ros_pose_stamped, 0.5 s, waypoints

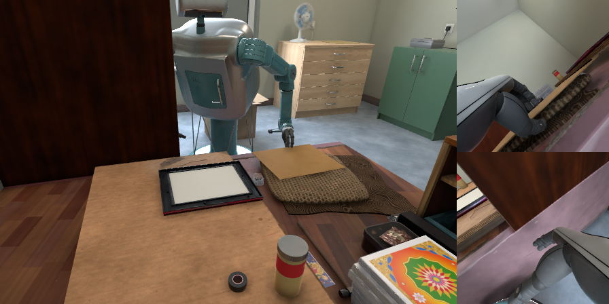R 308 -102 30, -20 81 -54, 91 -4 -40, 96, tips 15 -12 123, 21 106 124, 4 106 125. L 91 413 46, 69 35 -64, -57 -29 -77, 30, tips 15 -25 124, 21 -69 125, 4 -70 125. Camera 1338 709 616, -80 -41 -44, -46 89 2
right_pose: {position: {x: 0.3082, y: -0.1019, z: 0.0303}, orientation: {x: -0.695, y: -0.538, z: -0.191, w: 0.437}}
right_gripper: {position: 0.0960}
right_thumb: {thumb_x: 0.0150, thumb_y: -0.0120, thumb_z: 0.1231}
right_index: {index_x: 0.0212, index_y: 0.1056, index_z: 0.1243}
right_middle: {middle_x: 0.0040, middle_y: 0.1063, middle_z: 0.1253}
left_pose: {position: {x: 0.0909, y: 0.4126, z: 0.0457}, orientation: {x: -0.770, y: 0.473, z: -0.225, w: 0.363}}
left_gripper: {position: 0.0298}
left_thumb: {thumb_x: 0.0151, thumb_y: -0.0245, thumb_z: 0.1242}
left_index: {index_x: 0.0210, index_y: -0.0691, index_z: 0.1252}
left_middle: {middle_x: 0.0041, middle_y: -0.0696, middle_z: 0.1254}

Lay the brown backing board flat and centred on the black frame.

left_pose: {position: {x: 0.1099, y: 0.4223, z: 0.0573}, orientation: {x: -0.742, y: 0.457, z: -0.258, w: 0.417}}
left_gripper: {position: 0.0149}
left_thumb: {thumb_x: 0.0163, thumb_y: -0.0361, thumb_z: 0.1222}
left_index: {index_x: 0.0210, index_y: -0.0613, index_z: 0.1242}
left_middle: {middle_x: 0.0041, middle_y: -0.0637, middle_z: 0.1244}
